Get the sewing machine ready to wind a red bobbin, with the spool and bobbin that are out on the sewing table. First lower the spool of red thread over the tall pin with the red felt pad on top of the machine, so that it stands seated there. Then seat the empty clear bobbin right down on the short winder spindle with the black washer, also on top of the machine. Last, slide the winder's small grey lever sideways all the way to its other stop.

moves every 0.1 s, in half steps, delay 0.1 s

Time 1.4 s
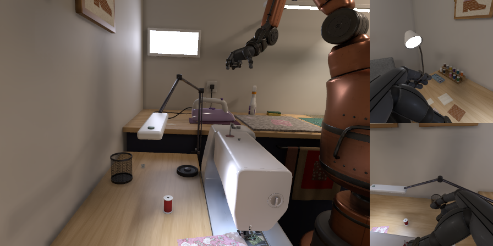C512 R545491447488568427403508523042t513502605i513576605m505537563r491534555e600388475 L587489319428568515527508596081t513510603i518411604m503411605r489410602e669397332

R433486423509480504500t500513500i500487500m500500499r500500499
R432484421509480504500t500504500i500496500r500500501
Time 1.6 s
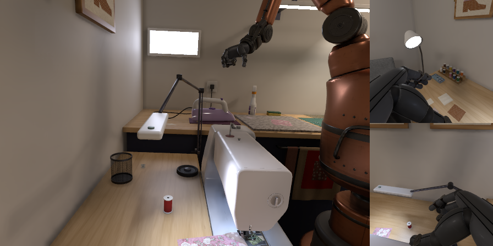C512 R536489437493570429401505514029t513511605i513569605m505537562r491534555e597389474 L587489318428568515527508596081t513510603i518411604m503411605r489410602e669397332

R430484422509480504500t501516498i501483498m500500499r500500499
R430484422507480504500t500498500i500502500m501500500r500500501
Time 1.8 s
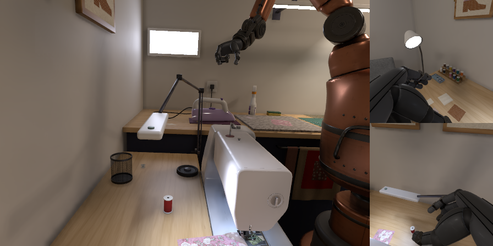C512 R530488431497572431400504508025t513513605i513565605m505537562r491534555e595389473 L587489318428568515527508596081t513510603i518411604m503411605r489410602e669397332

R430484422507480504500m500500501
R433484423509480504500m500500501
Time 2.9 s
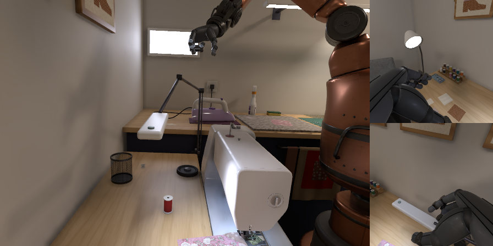C512 R510484407507578437401500488028t513511605i513567605m505537563r491534556e580401475 L587489318428568515527508596081t513510603i518411604m503411605r489410602e669397332

hold
R502500501
hold
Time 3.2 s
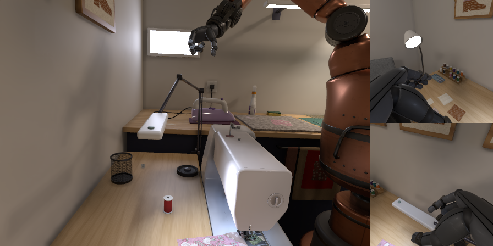C512 R510484408507578437401500488028t513511605i513567605m505537563r491534556e580401475 L587489318428568515527508596081t513510603i518411604m503411605r489410602e669397332

hold
hold
R500502500 L500502500
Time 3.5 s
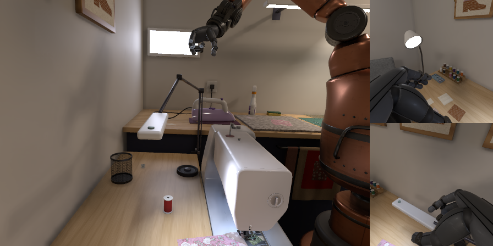C512 R510484408507578437401500488028t513511605i513567605m505537563r491534556e580401475 L587489318428568515527508596081t513510603i518411604m503411605r489410602e669397332

R500508500e500510502 L502508500e500508500
R500518500e500520502 L502516500e502518501
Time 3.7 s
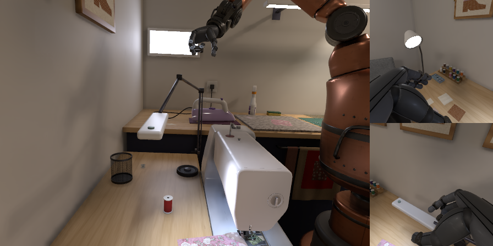C512 R510484408507578437401500488028t513511605i513567605m505537563r491534556e580402475 L587489318428568515528508596081t513510603i518411604m503411605r489410602e668397332

R500526502e502530501 L500526502e502528501
R502534500e502536500 L500534500e500536502
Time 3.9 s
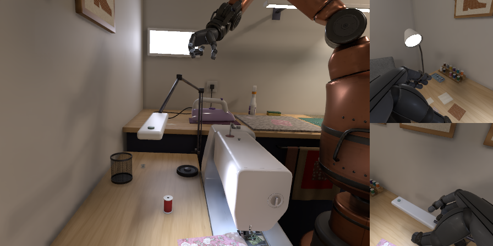C512 R510487408507578437401500488028t513511605i513567605m505537563r491534556e580404475 L587491318428568515527508596081t513510603i518411604m503411605r489410602e669399332

R502542500e500542500 L500542500e498542499
R502550500e495546503 L500548500e495548495
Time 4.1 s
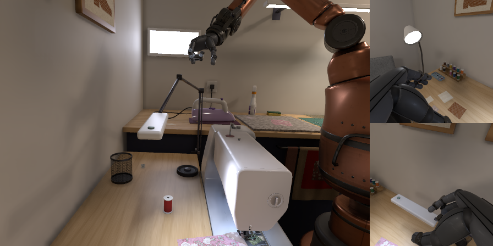C512 R510491408507578437401500488028t513511605i513567605m505537563r491534556e580408475 L587496318428568515527508596081t513510603i518411604m503411605r489410602e669403332

R500548500e495546503 L500548500e495546495
R500540500e498540500 L500542500e498542499
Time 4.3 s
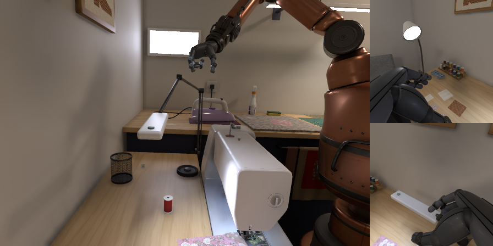C512 R510497408507578437401500488028t513511605i513567605m505537563r491534556e580413476 L587502319428568515528508596081t513510603i518411604m503411605r489410602e668408332

R500538500e500538500 L502538500e500540500
R502540500e500540500 L502540500e500540500
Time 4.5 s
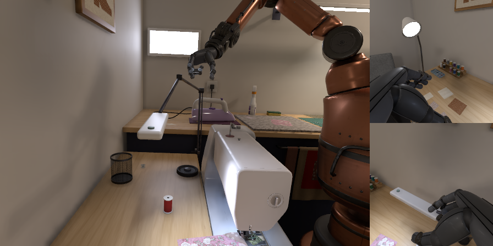C512 R510501408507578437401500488028t513511605i513567605m505537563r491534556e580417476 L587506319428568515528508596081t513510603i518411604m503411605r489410602e668413332

R500540500e500540500 L500540500e500542500
R500538500e502540500 L500538500e502540501
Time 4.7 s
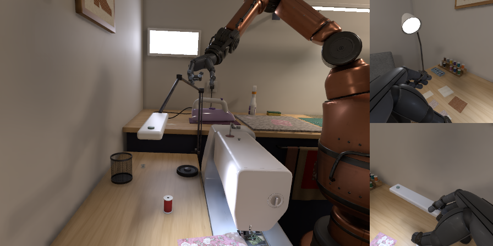C512 R510506408507578437401500488028t513511605i513567605m505537563r491534556e579422476 L587511318428568515527508596081t513510603i518411604m503411605r489410602e668417331

R500540500e502542500 L500540500e502540501
R502542500e500542500 L502542501e500542500
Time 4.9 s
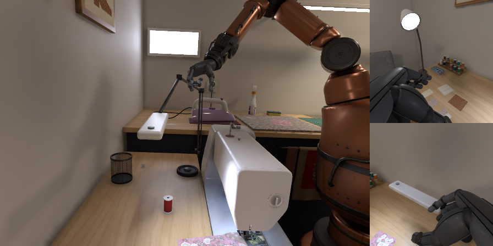C512 R510511408507578437401500488028t513511605i513567605m505537563r491534556e580429476 L587516318428568515527508596081t513510603i518411604m503411605r489410602e668424332

R502540500e500542500 L500540502e500542500
R500542500e500542500 L500540500e500542500
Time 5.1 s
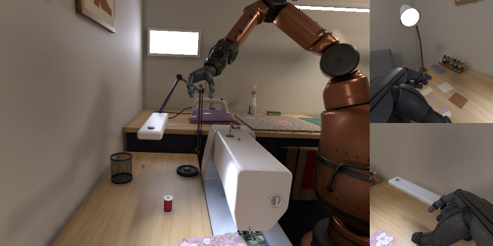C512 R510515408507578437401500488028t513511605i513567605m505537563r491534556e580431476 L587520319428568515527508596081t513510603i518411604m503411605r489410602e668426332

R500540502e500540500 L500540500e500540502
R500540500e500540500 L502542500e500542500
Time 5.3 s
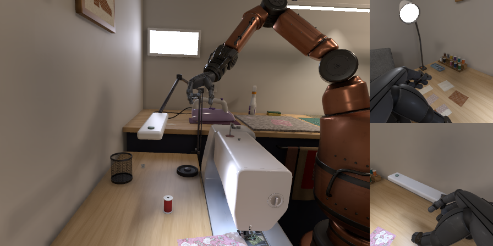C512 R510520408507578437401500488028t513511605i513567605m505537563r491534556e579436476 L587524318428568515527508596081t513510603i518411604m503411605r489410602e668431332

R500540500e500542500 L500542500e500542498
R500540500e500542500 L500540500e500540500
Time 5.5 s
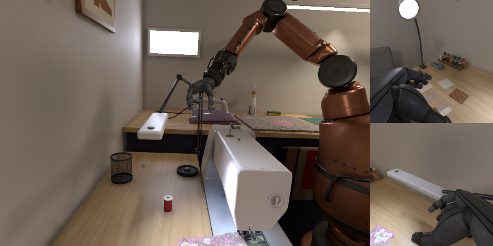C512 R510524408507578437401500488028t513511605i513567605m505537563r491534556e580440476 L587529318428568515527508596081t513510603i518411604m503411605r489410602e668436332

R500540500e500540500 L500538500e500540502
R502538500e500540500 L502538500e502540501
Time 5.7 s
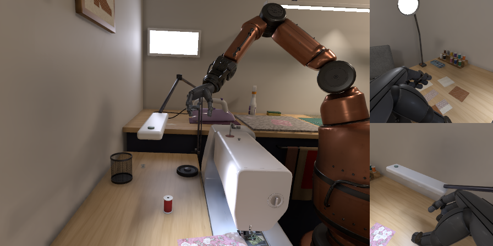C512 R510528408507578437401500488028t513511605i513567605m505537563r491534556e579445476 L587533318428568515527508596081t513510603i518411604m503411605r489410602e668440331

R502542500e500542500 L502542500e500542500
R500542500e500542500 L500542500e500542500
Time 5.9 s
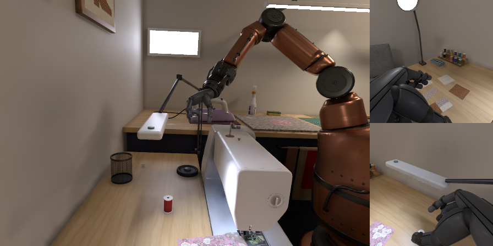C512 R510533408507578437401500488028t513511605i513567605m505537563r491534556e580449476 L587538318428568515527508596081t513510603i518411604m503411605r489410602e668445332

R500540500e500542500 L500540500e500542500
R500540500e500540500 L500538500e500540500
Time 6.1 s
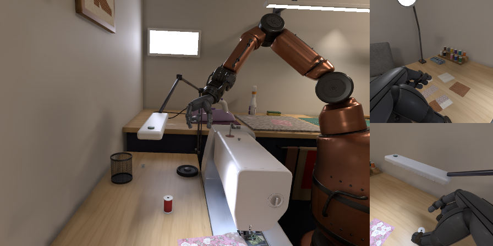C512 R510538408507578437401500488028t513511605i513567605m505537563r491534556e579454476 L587543318428568515527508596081t513510603i518411604m503411605r489410602e668449332

R500540502e500540500 L500540502e500540500
R500538500e502540500 L500540502e500540500
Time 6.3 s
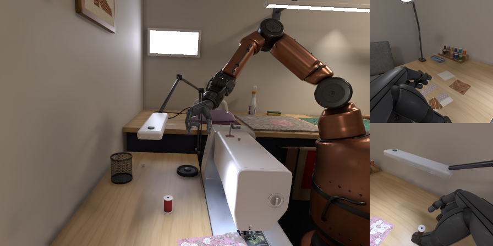C512 R510542408507578437401500488028t513511605i513567605m505537563r491534556e579458476 L587547318428568515527508596081t513510603i518411604m503411605r489410602e668454332

R500532500e504536499 L500534500e505536503
R502524500e508530498 L500524500e508528506
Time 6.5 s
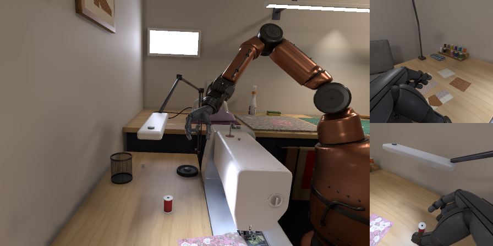C512 R510546408507578437401500488028t513511605i513567605m505537563r491534556e580463476 L587551319428568515527508596081t513510603i518411604m503411605r489410602e668458332

R502516501e504518499 L500514500e505518505
hold
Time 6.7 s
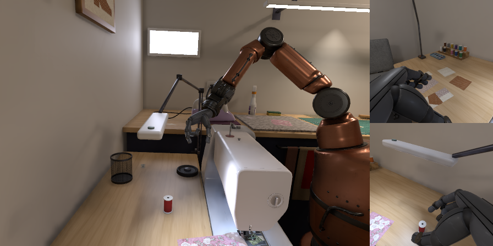C512 R510549408507578437401500488028t513511605i513567605m505537563r491534556e580466476 L587554318428568515527508596081t513510603i518411604m503411605r489410602e669462332

L500502500
hold
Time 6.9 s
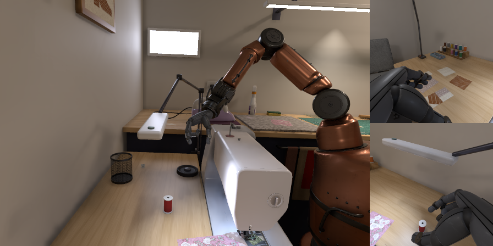C512 R510549408507578437401499488028t513511605i513567605m505537563r491534556e581467475 L587554318428568515527508596081t513510603i518411604m503411605r489410602e669462333

hold
hold
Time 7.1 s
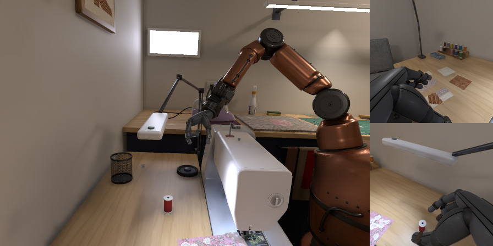C512 R510549408507578437401500488028t513511605i513567605m505537563r491534556e580467475 L587554318428568515527508596081t513510603i518411604m503411605r489410602e669462332

R483518498504498499500
R464538496506498501500
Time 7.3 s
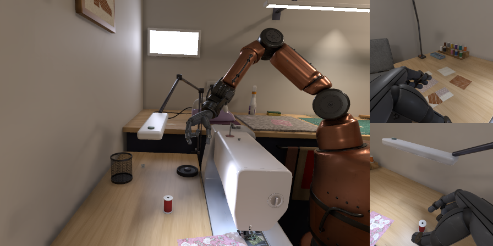C512 R509551408508578438401500487028t513511605i513567605m505537563r491534556e579468475 L587554318428568515527508596081t513510603i518411604m503411605r489410602e669462332

R449554493509498502500
R443566493513498503500
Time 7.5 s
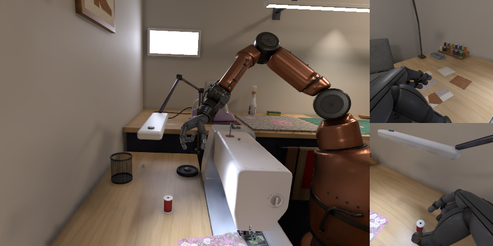C512 R505555407508580440401500487028t513511605i513567605m505537563r491534556e576471475 L587554318428568515527508596081t513510603i518411604m503411605r489410602e669462332

R442572489513498503500
R442574489511496502500
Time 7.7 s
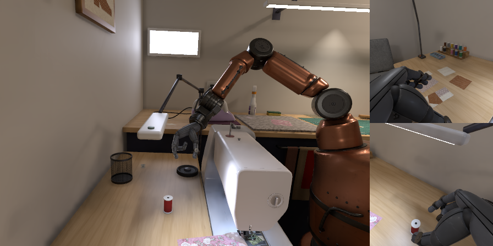C512 R499563407508583444401499486028t513511605i513567605m505537563r491534556e571477473 L587554319428568515527508596081t513510603i518411604m503411605r489410602e669462332

R441576493506492501500
R443572495502488501500
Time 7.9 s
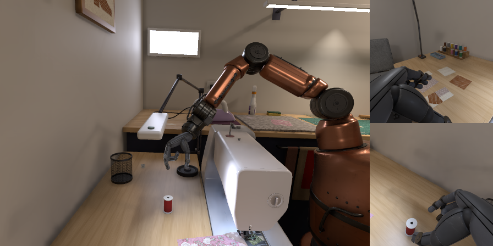C512 R492571405509584447401500483028t513511605i513567605m505537563r491534556e565482466 L587554319428568515527508596081t513510603i518411604m503411605r489410602e669462332

R451564503498488499500
R461548509495488497500
